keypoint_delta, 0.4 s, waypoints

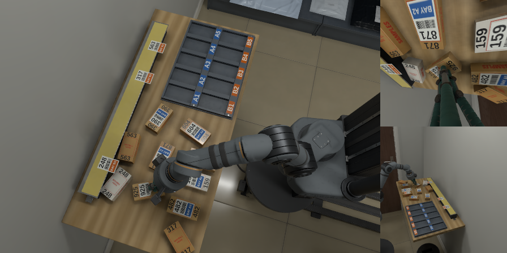R -127 1041 149, -42 90 -8, 88 43 18, 4. Camera 1028, 0 94 34, 100 0 0

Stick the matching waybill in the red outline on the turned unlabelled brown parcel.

R499503500491495498513505502
